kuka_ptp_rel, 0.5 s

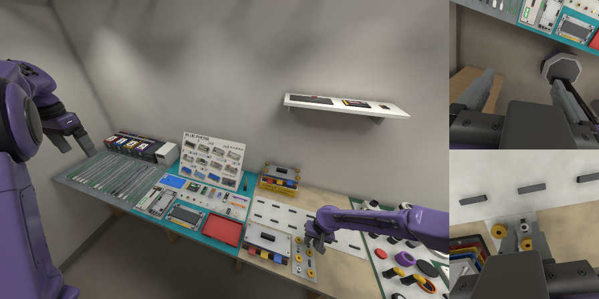R joints 109 33 22 93 -55 -41 55, 494 -297 33, 0 0 -100, -14 -99 0, 24. L joints 154 6 -53 78 48 -98 -24, 416 568 468, 0 0 -100, 0 -100 0, 94. Torso joints 789. Base. Camera 135 18 766, 78 17 -60, 21 -98 0

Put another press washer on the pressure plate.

R: PTP_REL {A1 -1.29, A2 -0.49, A3 0.03, A4 -1.03, A5 0.02, A6 0.79, A7 -0.45}
